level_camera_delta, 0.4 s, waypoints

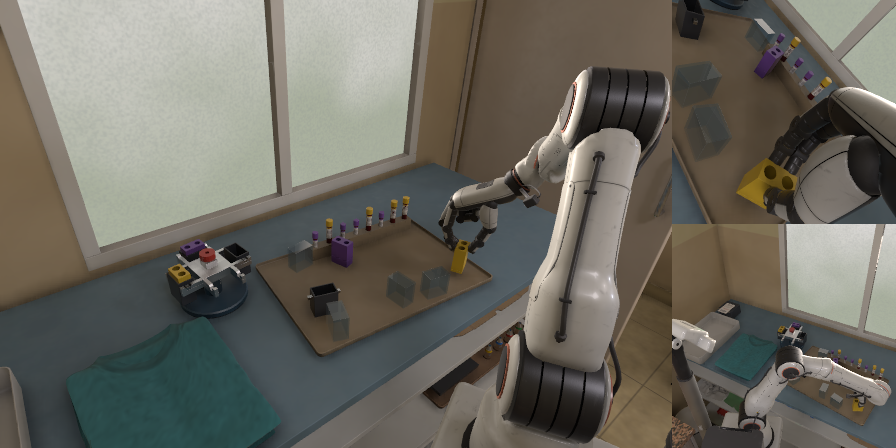R 331 612 914, -4 100 1, -89 -4 45, 23, tips 21 44 176, 33 88 178, 9 89 177, -14 60 79, -31 60 72. Base. Camera 709, 1 52 85, 100 -1 0

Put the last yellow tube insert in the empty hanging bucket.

R354465489500556499485t502519494i498489497m500490496r500500500l501500500 B500500500
